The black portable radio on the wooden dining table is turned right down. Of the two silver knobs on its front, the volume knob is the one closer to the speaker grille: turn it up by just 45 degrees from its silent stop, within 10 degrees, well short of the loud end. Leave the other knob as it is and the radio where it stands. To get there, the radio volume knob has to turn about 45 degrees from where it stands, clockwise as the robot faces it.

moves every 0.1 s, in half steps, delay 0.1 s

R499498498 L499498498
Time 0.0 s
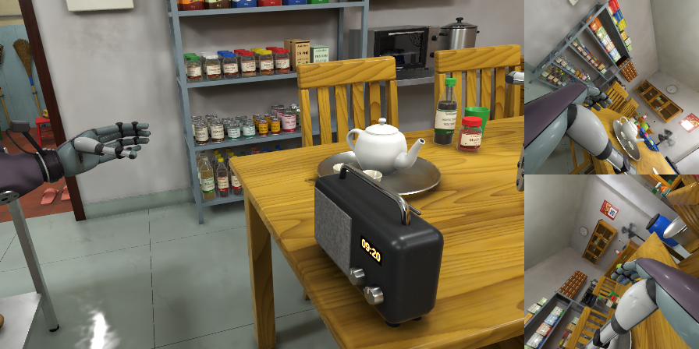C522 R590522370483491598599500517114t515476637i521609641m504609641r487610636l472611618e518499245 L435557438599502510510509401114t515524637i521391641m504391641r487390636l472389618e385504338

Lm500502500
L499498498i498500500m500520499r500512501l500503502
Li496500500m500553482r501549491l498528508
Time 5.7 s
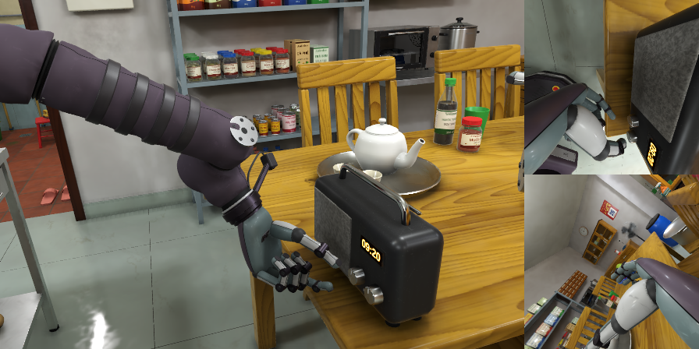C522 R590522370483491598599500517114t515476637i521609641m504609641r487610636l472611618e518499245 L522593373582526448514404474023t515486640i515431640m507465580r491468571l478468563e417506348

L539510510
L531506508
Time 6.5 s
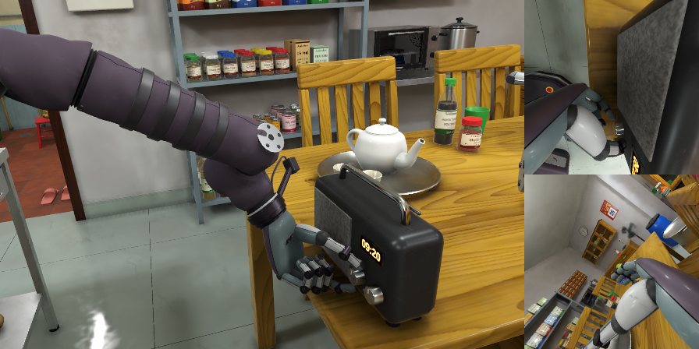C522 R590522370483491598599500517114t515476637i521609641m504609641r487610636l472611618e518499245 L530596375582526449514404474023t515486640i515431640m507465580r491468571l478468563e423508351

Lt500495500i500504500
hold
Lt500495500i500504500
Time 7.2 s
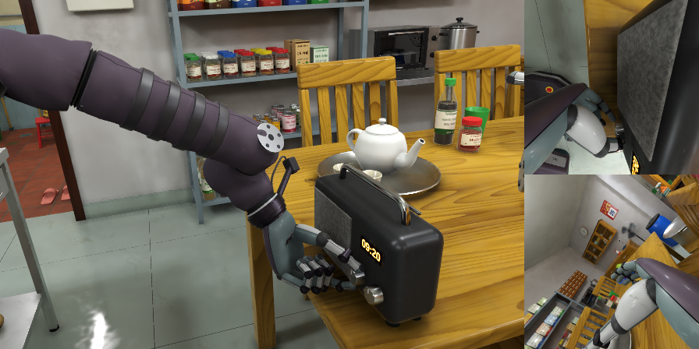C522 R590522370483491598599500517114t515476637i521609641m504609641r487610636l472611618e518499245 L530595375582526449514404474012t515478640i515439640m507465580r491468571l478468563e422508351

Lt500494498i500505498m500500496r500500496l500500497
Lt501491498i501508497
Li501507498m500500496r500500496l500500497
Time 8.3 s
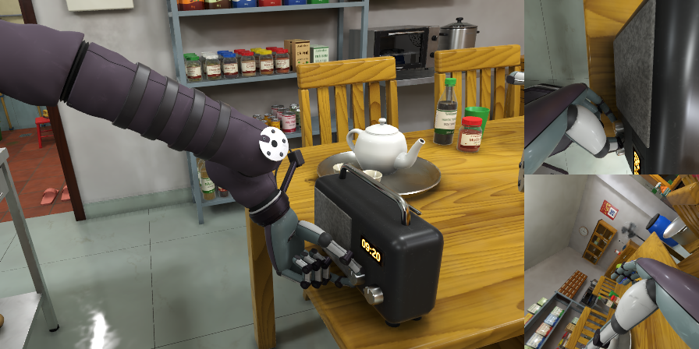C522 R590522370483491598599500517114t515476637i521609641m504609641r487610636l472611618e518499245 L530595375579541455520412456010t515477639i516441640m507465569r491466560l478466554e423504342

L500490494544500514500
L502492494542500513500t500491498i500506498m500499498r500498499l500499499
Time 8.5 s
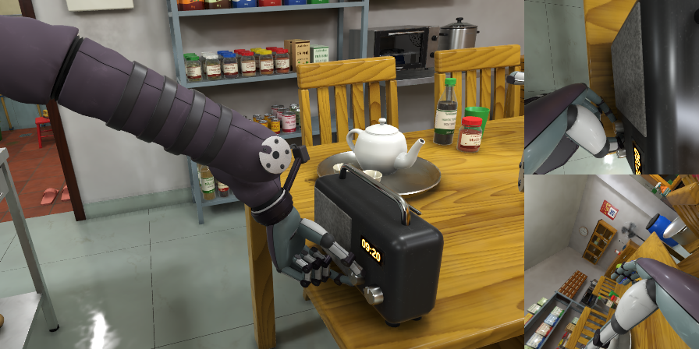C522 R590522370483491598599500517114t515476637i521609641m504609641r487610636l472611618e518499245 L530595375578549460523419446010t515477639i516441640m507464567r491465558l477465553e424502337

L502492494542500513500
L500492494542498513500
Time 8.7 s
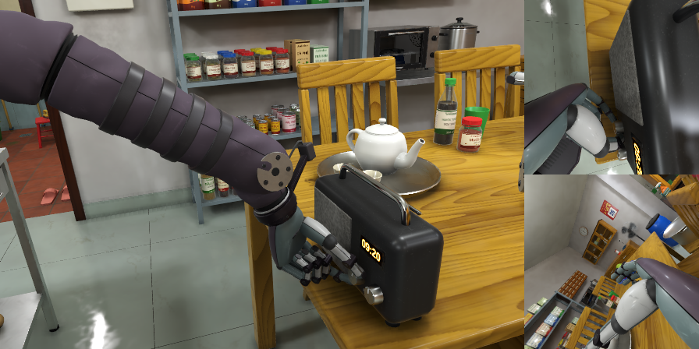C522 R590522370483491598599500517114t515476637i521609641m504609641r487610636l472611618e518499245 L530595375575556466526427437011t515477639i515441640m507463566r491464558l477465552e426500332

L500492492542498513500
L500492492541498511500
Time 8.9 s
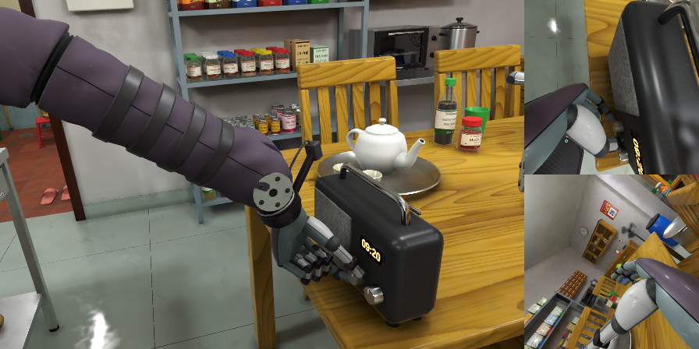C522 R590522370483491598599500517114t515476637i521609641m504609641r487610636l472611618e518499245 L530595375573563473529436429011t515478639i515441640m507463565r491463558l477464552e428499325

L500494494533500509500i501505498
L499494496523500506500
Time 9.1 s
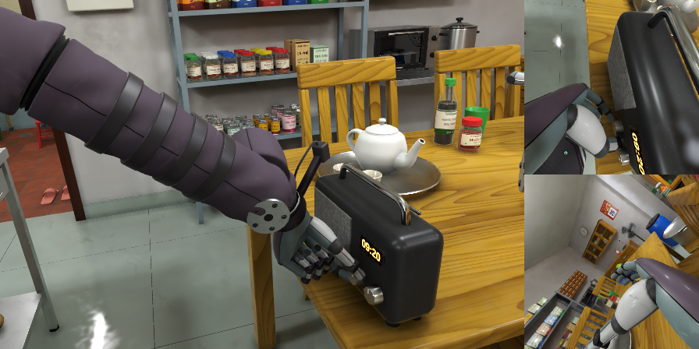C522 R590522370483491598599500517114t515476637i521609641m504609641r487610636l472611618e518499245 L530595375571568480531445422011t515477639i515440640m507463565r491463558l477464552e430498319

L499496498514500504500i501506498
Li501508498
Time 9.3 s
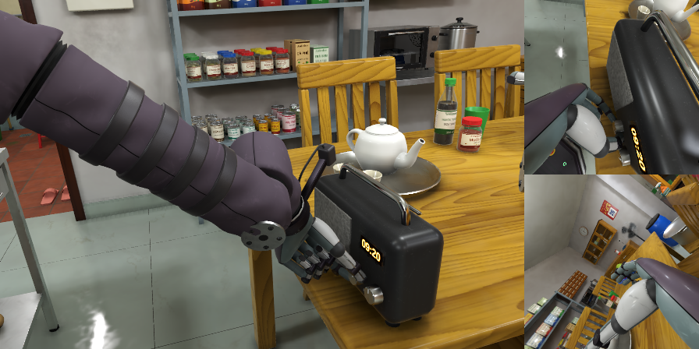C522 R590522370483491598599500517114t515476637i521609641m504609641r487610636l472611618e518499245 L530595375570570485532451419011t515477639i515439640m507463565r491463558l477464552e431498316

Lt501491498i501509497
Lt501490498
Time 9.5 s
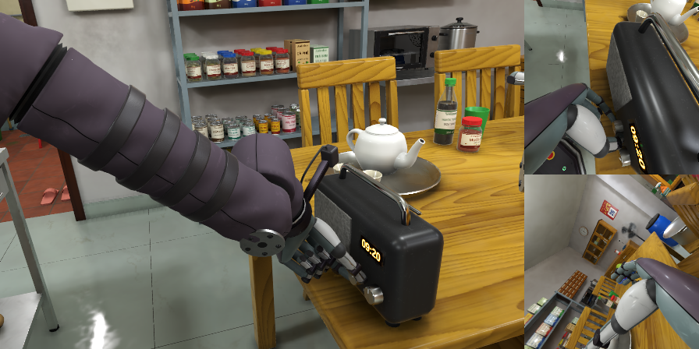C522 R590522370483491598599500517114t515476637i521609641m504609641r487610636l472611618e518499245 L530595375569571486532452418011t515477639i515440640m507463565r491463558l477464552e432498315

Li501509497
hold
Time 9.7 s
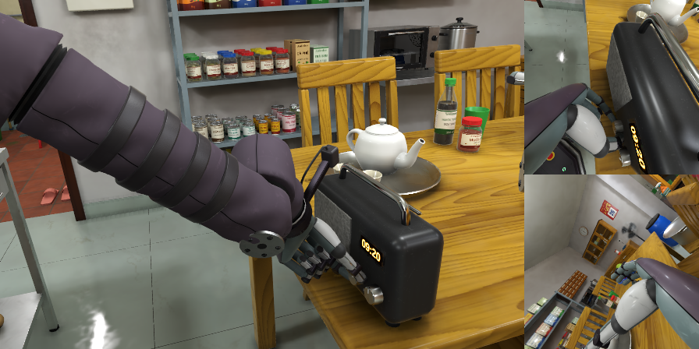C522 R590522370483491598599500517114t515476637i521609641m504609641r487610636l472611618e518499245 L530595375569571486532452418011t515477639i515440640m507463565r491463558l477464552e432498315

Lt501493499i501507498
Lt500498500i500502500
Lt500501500i500499500
Lt500503500i500497500
Lt500505500i500495500
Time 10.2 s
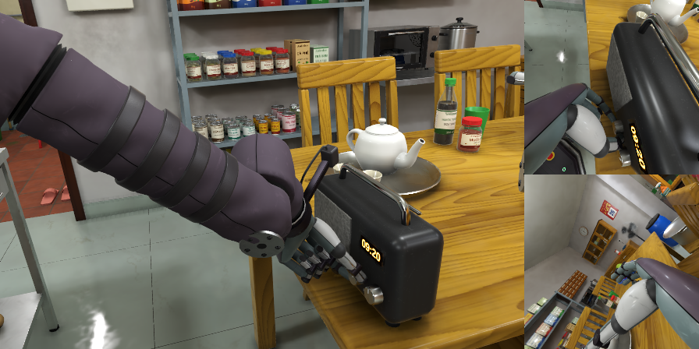C522 R590522370483491598599500517114t515476637i521609641m504609641r487610636l472611618e518499245 L530595375569571486532452418013t515479639i515438640m507463565r491463558l477464552e432498315

Lt500507500i500493500m500502506r500502505l501502504
Lt500505500i500495500m500501507r500504508l500502505
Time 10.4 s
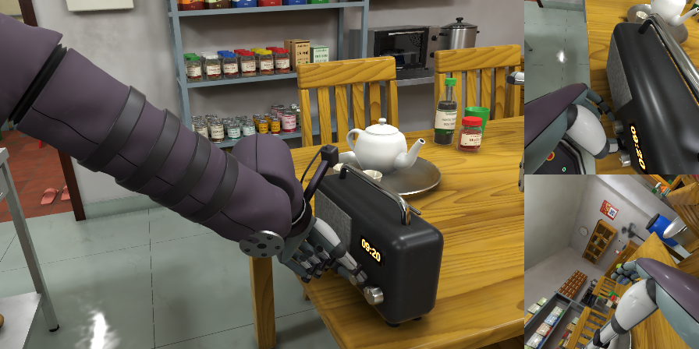C522 R590522370483491598599500517114t515476637i521609641m504609641r487610636l472611618e518499245 L530595375569571486532452418018t515482639i515434640m507463566r491464558l477465553e432498315

Lm500500509r500504508l500502505
Lm500500508r500502506l500501506
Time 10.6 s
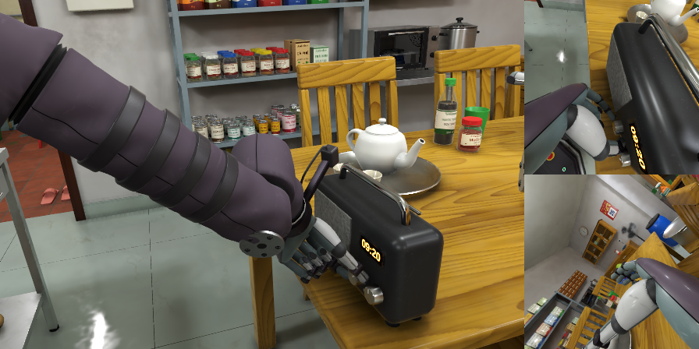C522 R590522370483491598599500517114t515476637i521609641m504609641r487610636l472611618e518499245 L530595375569571486532452418022t515485639i515432640m507464572r491467565l477467557e432498315

L495498497m500501507r500501505l500501505
L488496497l500501504
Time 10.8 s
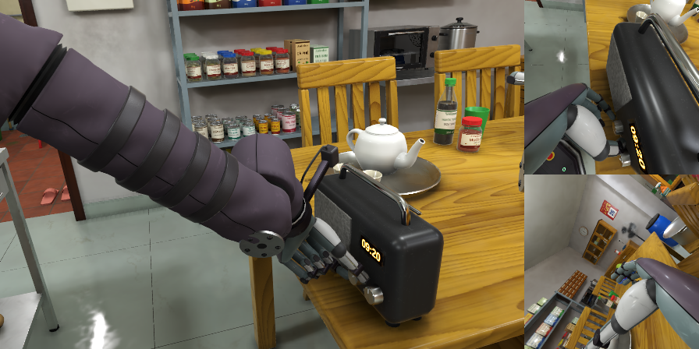C522 R590522370483491598599500517114t515476637i521609641m504609641r487610636l472611618e518499245 L530595375569571486532452418022t515485639i515432640m507465578r491468568l478467560e432498315

L472492495l500501502
L456486495m500500501
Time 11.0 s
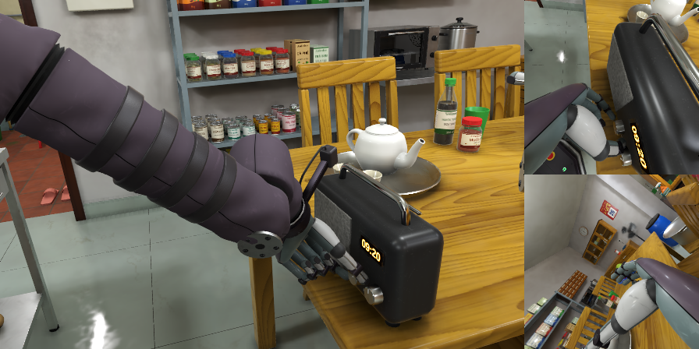C522 R590522370483491598599500517114t515476637i521609641m504609641r487610636l472611618e518499245 L528595375569571486532452418022t515485639i515432640m507465579r491468570l477468562e430498315

L437470502500502500500
L424452513500504500500
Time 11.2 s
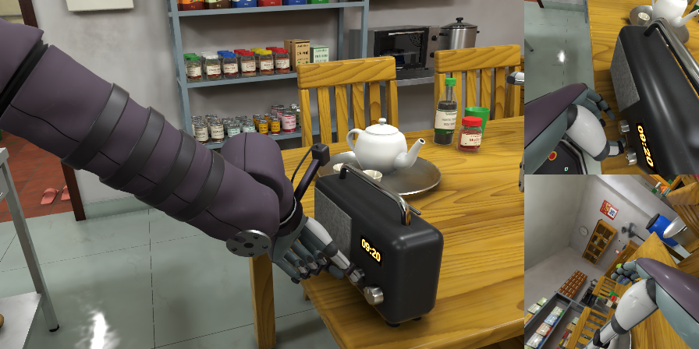C522 R590522370483491598599500517114t515476637i521609641m504609641r487610636l472611618e518499245 L524593374569571486532452418022t515485639i515432640m507465580r491468570l478468562e425497314

L421432527500506500500
L425422534498506499500
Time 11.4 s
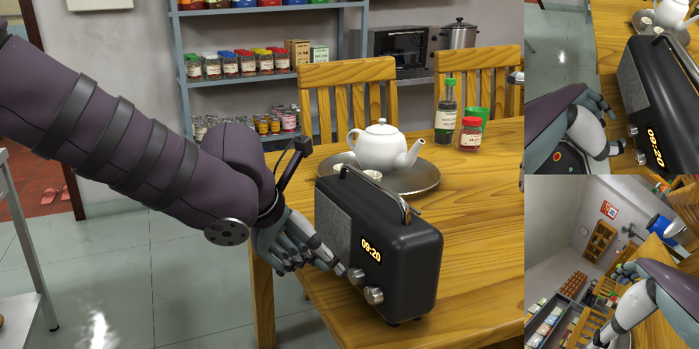C522 R590522370483491598598500517114t515476637i521609641m504609641r487610636l472611618e518499245 L518588376569571485531453417022t515485639i515432640m507465580r491468570l478468562e416496317

L436424539498506499500
L449432536498506499500
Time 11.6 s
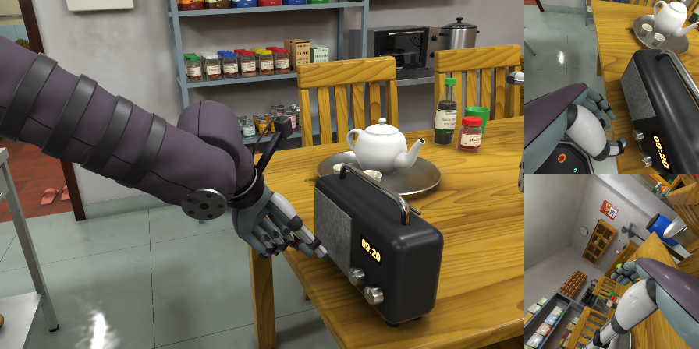C522 R590522370483491598598500517114t515476637i521609641m504609641r487610636l472611618e518499245 L512582379569571483529452417022t515485639i515432640m507465580r491468570l478468562e407496320

L466450526
L479468517
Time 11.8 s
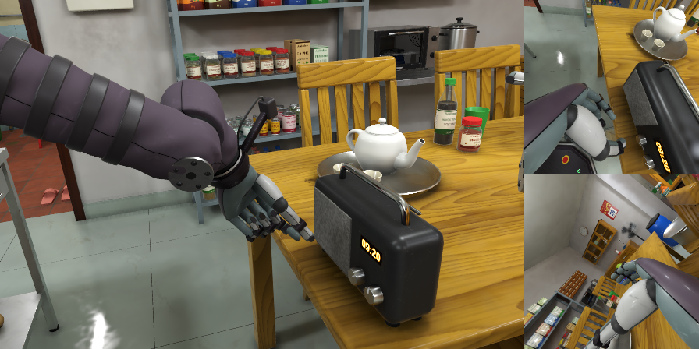C522 R590522370483491598599500517114t515476637i521609641m504609641r487610636l472611618e518499245 L509577382569570482528452417022t515485639i515432640m507465580r491468570l478468562e402497322

L490484508
hold
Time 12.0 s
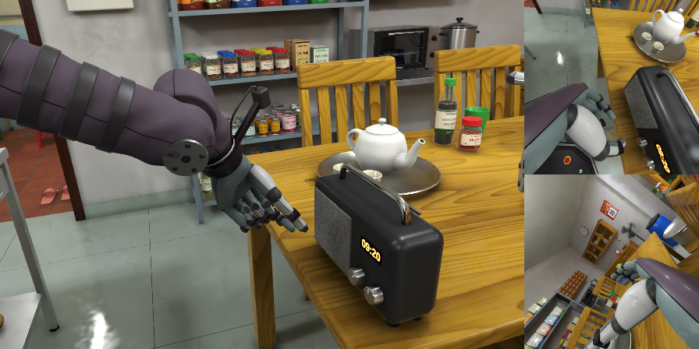C522 R590522370483491598599500517114t515476637i521609641m504609641r487610636l472611618e518499245 L508575383569570482528452417022t515485639i515432640m507465580r491468570l478468562e401497323

L496496499
hold
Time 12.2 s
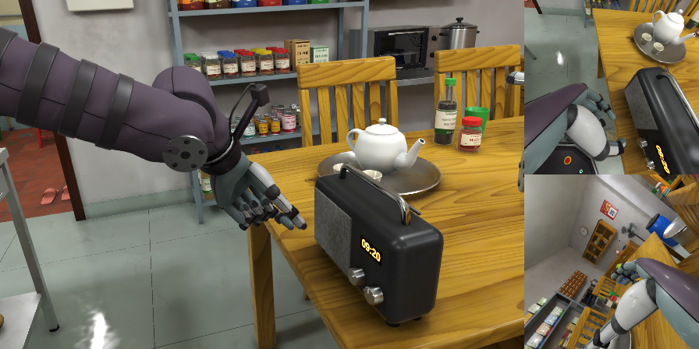C522 R590522370483491598599500517114t515476637i521609641m504609641r487610636l472611618e518499245 L508575383569570482528452417022t515485639i515432640m507465580r491468570l478468562e400497323

hold
hold
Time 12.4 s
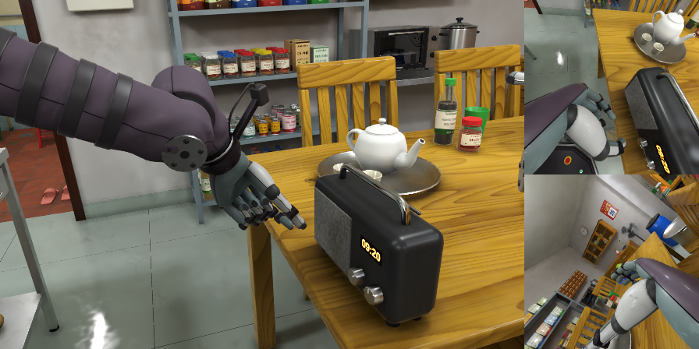C522 R590522370483491598599500517114t515476637i521609641m504609641r487610636l472611618e518499245 L508575383569570482528452417022t515485639i515432640m507465580r491468570l478468562e400497323

hold
hold
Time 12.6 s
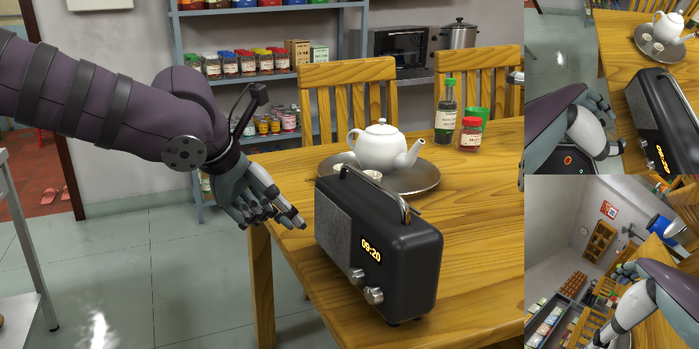C522 R590522370483491598599500517114t515476637i521609641m504609641r487610636l472611618e518499245 L508575383569570482528452417022t515485639i515432640m507465580r491468570l478468562e400497323

hold
hold
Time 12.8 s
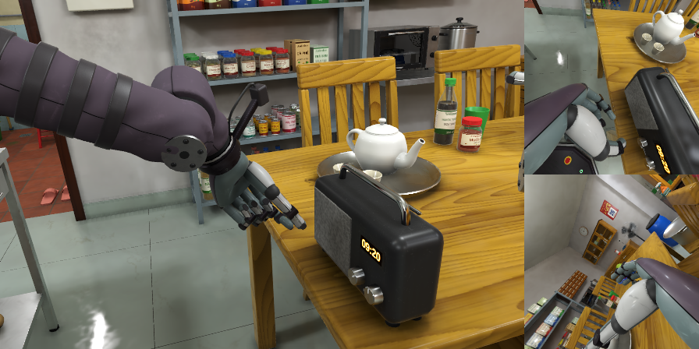C522 R590522370483491598599500517114t515476637i521609641m504609641r487610636l472611618e518499245 L508575383569570482528452417022t515485639i515432640m507465580r491468570l478468562e400497323

hold
hold
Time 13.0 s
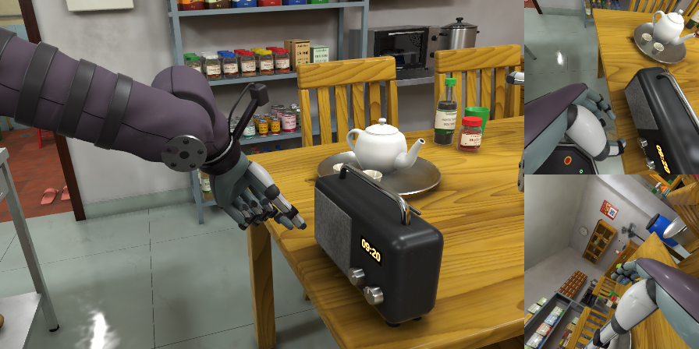C522 R590522370483491598599500517114t515476637i521609641m504609641r487610636l472611618e518499245 L508575383569570482528452417022t515485639i515432640m507465580r491468570l478468562e400497323

done
